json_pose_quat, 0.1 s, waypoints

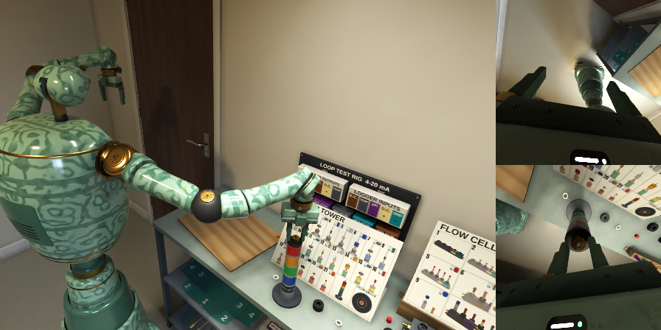R 208 -764 288, -1 1 -100, 37 -93 -1, 35. L 518 286 507, 0 0 -100, 0 -100 0, 110. Base. Camera -561 -900 943, 82 34 -46, 40 -91 4
{"right": {"position": [0.208, -0.764, 0.288], "rotation": [0.003, -0.982, -0.189, 0.003], "gripper": 0.035}, "left": {"position": [0.518, 0.286, 0.507], "rotation": [0.001, -1.000, 0.000, -0.002], "gripper": 0.110}, "base": [0.000, 0.000, 0.000]}

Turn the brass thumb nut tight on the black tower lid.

{"right": {"position": [0.208, -0.764, 0.287], "rotation": [0.003, -0.958, -0.287, 0.003]}, "left": {"position": [0.517, 0.287, 0.507], "rotation": [0.000, -1.000, -0.001, 0.000]}, "base": [0.000, 0.000, 0.001]}
